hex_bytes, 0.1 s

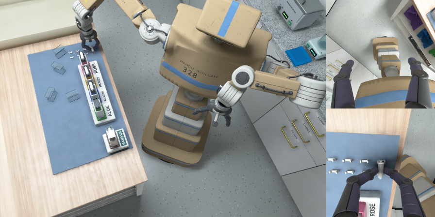R -300 1230 902, 0 100 0, 93 0 36, 7, tips 0 -12 146, 0 12 146. L 300 959 378, 0 100 0, -95 0 32, 126, tips 0 75 146, 0 -74 147. Base. Camera 1269, 9 91 40, 100 -10 0

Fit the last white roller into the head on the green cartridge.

800801732800800800FFF800800800800800800800800800800800800000800800800800800800800800800
